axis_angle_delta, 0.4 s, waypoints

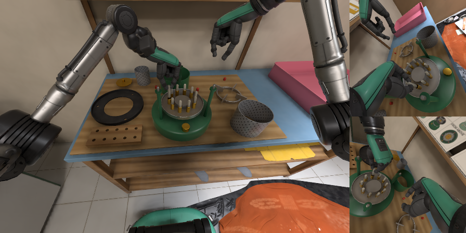R 559 -201 276, 0 0 -100, 77 64 0, 9, tips 15 30 124, 15 64 126, 7 44 74, -10 40 66, -22 39 59. L 522 -28 186, -1 0 -100, -38 92 0, 0, tips 15 -36 124, 16 -56 125, 7 -45 63, -10 -43 56, -22 -42 51. Base. Head -6 40. Camera 149 -6 447, 65 -8 -75, -10 -100 2

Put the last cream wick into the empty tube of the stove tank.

right gripper: 0.9; thumb: 0.0 0.0 0.0; index: 0.0 -0.1 0.0; middle: 0.0 0.0 0.0; ring: 0.0 0.0 0.0; little: 0.0 0.0 0.0
left position: 0.0 -0.1 -1.6; rotation: -0.09 0.99 -0.09 0.3; thumb: 0.1 -0.9 -0.3; index: 0.1 0.7 -0.2; middle: 0.0 0.0 0.0; ring: 0.0 0.0 0.0; little: 0.0 0.0 0.0
base: 0.0 0.0 0.0
head: -0.1 -0.1
